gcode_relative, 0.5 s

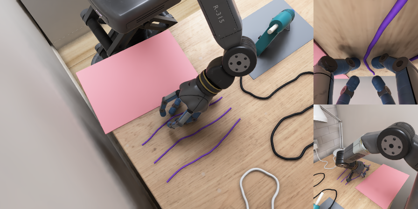R 143 475 899, 66 -4 -75, 58 67 47, 28, tips 0 -19 122, 20 0 122, 0 22 123, -22 0 123. Camera 271 598 1515, -18 -26 -95, -82 57 0

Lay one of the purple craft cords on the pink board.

G91 G1 X-2.7 Y0.5 Z-1.1 A0.0 B0.0 C0.0 S14.0
M100 (thumb) 0.0 12.4 -1.7
M100 (index) -11.8 0.0 -1.1
M100 (middle) 0.0 -9.4 -0.3
M100 (ring) 9.4 0.0 -0.3
